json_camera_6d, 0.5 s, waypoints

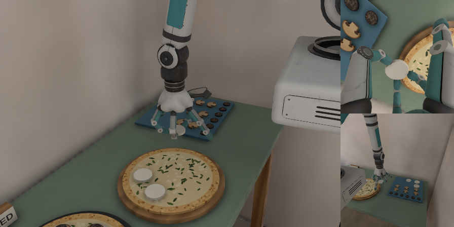R 20 57 954, 5 88 48, -70 37 -61, 49, tips 0 -33 134, 105 -34 136, 19 26 133, -19 26 133, -109 -36 133. Base. Camera 574, -5 -88 -47
{"arm": {"position": [0.020, 0.057, 0.954], "rotation": [0.709, 0.307, -0.635, -0.703, 0.369, -0.608], "gripper": 0.049, "thumb": [0.000, -0.033, 0.134], "index": [0.105, -0.034, 0.136], "middle": [0.019, 0.026, 0.133], "ring": [-0.019, 0.026, 0.133], "little": [-0.109, -0.036, 0.133]}, "base": [0.000, 0.000, 0.000]}

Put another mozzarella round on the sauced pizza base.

{"arm": {"position": [0.064, 0.122, 0.857], "rotation": [0.802, 0.248, -0.544, -0.596, 0.402, -0.695], "gripper": 0.045, "thumb": [0.000, -0.032, 0.133], "index": [0.105, -0.034, 0.136], "middle": [0.017, 0.024, 0.132], "ring": [-0.018, 0.025, 0.132], "little": [-0.109, -0.036, 0.133]}, "base": [0.000, 0.000, 0.000]}
